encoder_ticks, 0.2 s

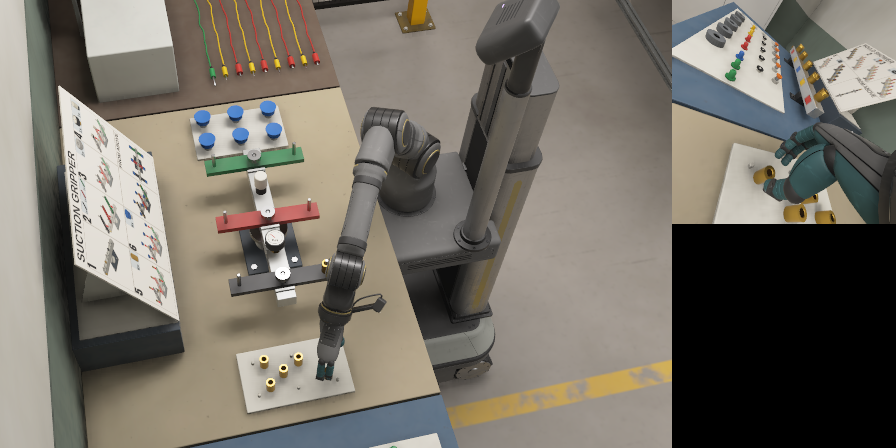R joints -37 29 26 81 -18 36 9, 364 471 877, 0 0 -100, 54 84 0, 28, tips 12 19 105, 20 60 106, 6 60 106. Torso joints 390. Base. Camera 602 1211 2491, -17 -54 -82, -97 23 5
1630,2377,2339,2970,1839,2461,2154,28,12,19,105,20,60,106,6,60,106,390,0,0,2048

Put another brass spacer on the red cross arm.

1628,2385,2333,2986,1833,2438,2160,23,12,22,105,20,57,106,6,56,106,390,0,0,2048
